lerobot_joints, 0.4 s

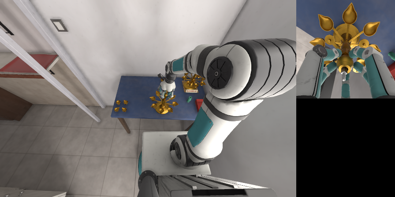R joints -5 8 126 2 47 113, 464 44 220, -1 2 -100, -33 -94 -2, 39, tips 0 -27 146, 24 -7 147, 15 22 147, -17 24 147, -28 -8 147. Torso joints 692. Base. Camera 12 186 846, 55 -1 -84, -1 -100 0
{"j1.pos": -5.3, "j2.pos": 8.2, "j3.pos": 125.6, "j4.pos": 2.0, "j5.pos": 46.8, "j6.pos": 113.4, "grip.pos": 25, "thumb_x.pos": 0.0, "thumb_y.pos": -27.1, "thumb_z.pos": 146.4, "index_x.pos": 23.7, "index_y.pos": -7.4, "index_z.pos": 146.7, "middle_x.pos": 14.6, "middle_y.pos": 22.3, "middle_z.pos": 146.9, "ring_x.pos": -17.0, "ring_y.pos": 24.0, "ring_z.pos": 146.6, "little_x.pos": -27.5, "little_y.pos": -8.2, "little_z.pos": 146.8, "t1.pos": 692.1, "forward.pos": 0.0, "left.pos": 0.0, "turn_left.pos": 0.0}

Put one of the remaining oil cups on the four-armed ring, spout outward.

{"j1.pos": -5.3, "j2.pos": 8.2, "j3.pos": 125.6, "j4.pos": 2.0, "j5.pos": 46.8, "j6.pos": 113.4, "grip.pos": 31, "thumb_x.pos": 0.0, "thumb_y.pos": -31.9, "thumb_z.pos": 146.3, "index_x.pos": 30.6, "index_y.pos": -10.1, "index_z.pos": 146.3, "middle_x.pos": 19.5, "middle_y.pos": 26.9, "middle_z.pos": 146.4, "ring_x.pos": -18.7, "ring_y.pos": 26.0, "ring_z.pos": 146.0, "little_x.pos": -31.2, "little_y.pos": -9.7, "little_z.pos": 146.7, "t1.pos": 692.1, "forward.pos": 0.0, "left.pos": -0.1, "turn_left.pos": 0.0}
